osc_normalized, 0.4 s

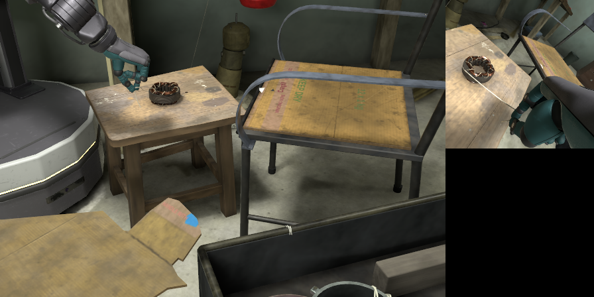R 573 70 477, -2 0 -100, 48 88 -1, 0, tips 18 43 120, 21 54 120, 5 29 74, -8 26 70, -17 29 63. Camera 1339 -636 939, -50 69 -53, 81 58 -1

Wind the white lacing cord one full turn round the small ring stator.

[0.219, 0.463, -0.048, 0.018, -0.004, -0.219, 1.00, 0.000, 0.000, 0.000, 0.000, 0.000, 0.000, 0.000, 0.000, 0.000, 0.000, 0.000, 0.000, 0.000, 0.000, 0.000]
